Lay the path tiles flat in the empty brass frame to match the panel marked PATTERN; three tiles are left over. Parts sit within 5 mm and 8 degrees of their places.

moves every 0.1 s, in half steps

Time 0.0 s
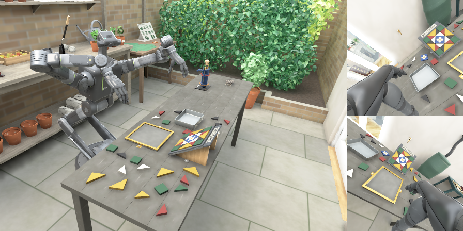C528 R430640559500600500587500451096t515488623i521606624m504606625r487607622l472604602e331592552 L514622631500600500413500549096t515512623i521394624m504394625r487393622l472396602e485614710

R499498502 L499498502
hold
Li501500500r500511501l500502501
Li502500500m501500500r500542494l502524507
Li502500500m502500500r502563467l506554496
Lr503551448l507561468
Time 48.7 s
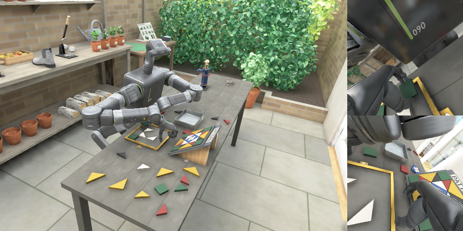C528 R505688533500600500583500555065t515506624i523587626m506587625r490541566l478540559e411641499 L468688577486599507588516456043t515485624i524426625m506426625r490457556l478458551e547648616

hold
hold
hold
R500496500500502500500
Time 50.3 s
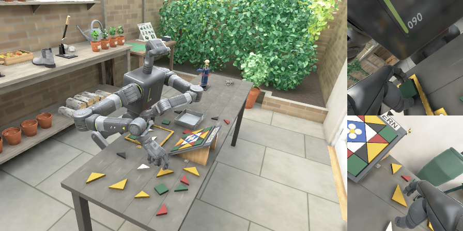C528 R494687470500600501589501454065t515506624i523587626m506587625r490541566l478540559e399647505 L469693577487599506591514460043t515485624i524426625m506426625r490457556l478458551e548650618

R528504364497566501500
R530512382497558501500
R525516415497542501500
R518514446497528501500
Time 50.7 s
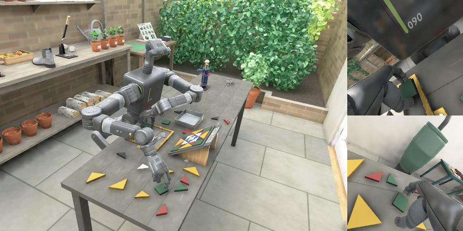C528 R499689447500600501565501424065t515506624i523587626m506587625r490541566l478540559e412640499 L469693577487599506591514460043t515485624i524426625m506426625r490457556l478458551e548650618

R512508476497514501500
hold
hold
hold
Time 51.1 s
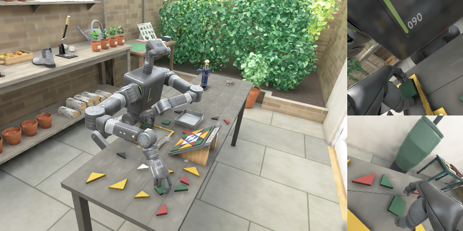C528 R501691443500600500560500420065t515506624i523587626m506587625r490541566l478540559e415639498 L469693577487599506591514460043t515485624i524426625m506426625r490457556l478458551e548650618

R502510504t500503500i500498500m500497500 L499500502t500489499i499504500m500507499
R505524503500502500500t500505500i500496500m500495500 L499502502t500496500i500501500m500502500
R505530503i500496500m500495500 Lt500501500i500499500m500499500
R503524502t500505500i500496500m500495500 Lt500501500
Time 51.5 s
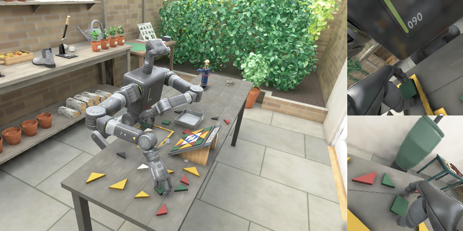C528 R501695444500600500560501420057t515510624i523583626m506583625r490541566l478540559e416640497 L469693577487599506591514460045t515485624i524425625m506425626r490457556l478458551e548650618

R501512503t500504500i500495500m500495500 L501496503t500502500i500499500m500499500
R501506503t499504500m500495500 L505486503500498500500t500503500i500498500m500498500
Rt499504500i500495500m500495500 L517472507498488496500t500506500i500494500m500494500r500501501l500501501
Rt500504500i500495500m500495500 L540458513495470489500t500504500r500501502e540450537
